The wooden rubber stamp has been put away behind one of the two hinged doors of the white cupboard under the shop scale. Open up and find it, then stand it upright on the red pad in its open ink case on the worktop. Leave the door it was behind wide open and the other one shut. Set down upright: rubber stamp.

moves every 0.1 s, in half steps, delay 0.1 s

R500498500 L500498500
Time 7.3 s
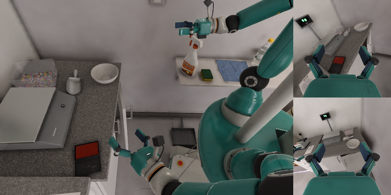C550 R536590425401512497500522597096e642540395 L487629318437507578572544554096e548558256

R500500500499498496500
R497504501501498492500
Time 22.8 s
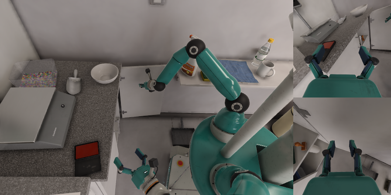C550 R505716466463564567588500548042e565617430 L487669318438507578572544554096e548598256

Re505506498 L500514500e498516499
R500498500 L502508501e498512499
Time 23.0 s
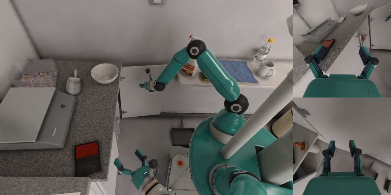C550 R506716466463564567587500548042e566618430 L487671318438507578572544554096e548601256

L503504499e498506499
Le498504499
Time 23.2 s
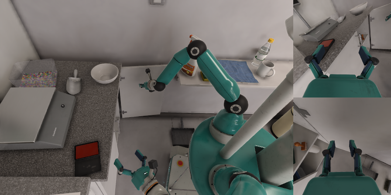C550 R506716466463564567588500548042e566618430 L487672318438507578572544554096e548602256

hold
L500498500
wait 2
R488506492500496500500
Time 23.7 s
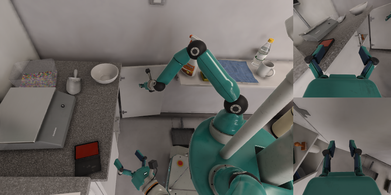C550 R505716466463564567588500548042e566618430 L487672318438508578572544554096e548602256

R470514483501490503506
R449526471503484503500
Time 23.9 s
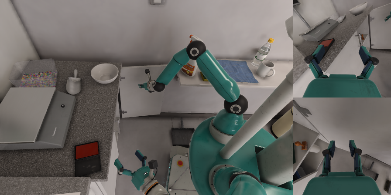C550 R504717464462564566586500550042e566619430 L487672318438508578572544554096e548602256

R432534463503478503510
R422540458503474503500
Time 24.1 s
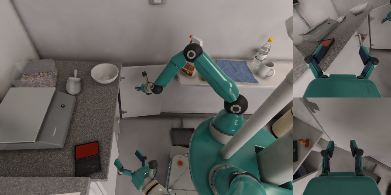C550 R495722460455563563582500558053e560625428 L487673318438508578572544554096e548602256

R418542456503474503505
R417544454503472503500
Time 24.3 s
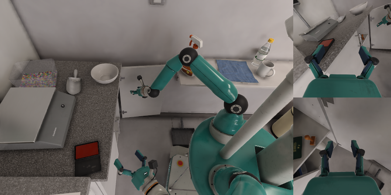C550 R487727455449562560576500565058e556630426 L487673318437508578572544554096e548602256

R415544453502472505500
R415544453502472505500
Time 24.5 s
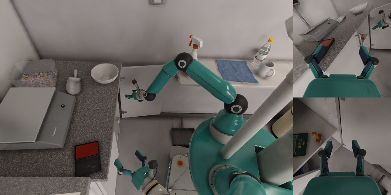C550 R477732450442560555569500572058e551637424 L487673318437508578572544554096e548602256

R415540453504472506500
R417534458504472506500
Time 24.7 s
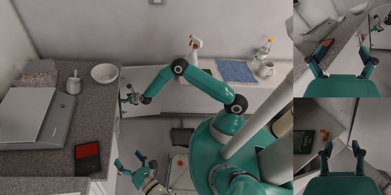C550 R468737445436559550561500579058e547644422 L487673318437508578572544554096e548602256

R423528465502474505500
R439518474503480503500
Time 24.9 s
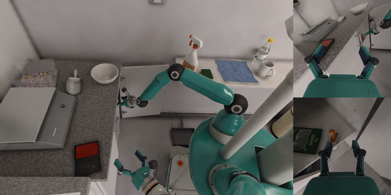C550 R462739442432557545556500583058e546647420 L487673318437508578572544554096e548602256

R459510483503488503500
R479502493501494503500
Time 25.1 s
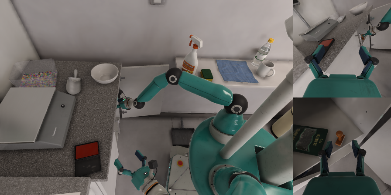C550 R456741440429556542550500586058e544652419 L487673318437508578572544554096e548602256

hold
hold
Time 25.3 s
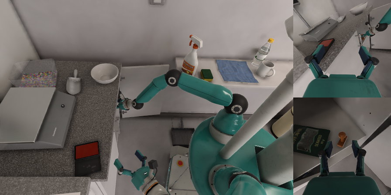C550 R454742439428556541549500587058e543655418 L487673318438508578572544554096e548602256

hold
R491506507
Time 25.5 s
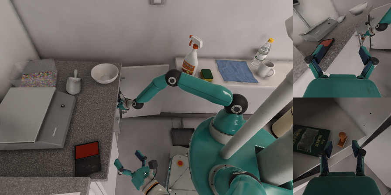C550 R454742439428556541549500587058e543655418 L487673318438508578572544554096e548602256

R478514514
R471520517
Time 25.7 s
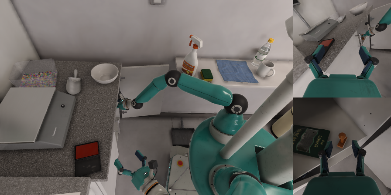C550 R453743440428556541549500587058e543656418 L487673318438508578572544554096e548602256

R470520519
R472520518500498500500
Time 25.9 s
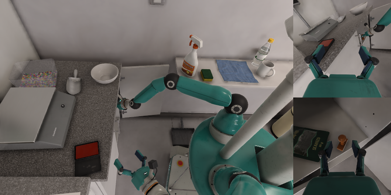C550 R449745442428556541549500587058e542660417 L487673318438508578572544554096e548602256

R473518516
R476514513
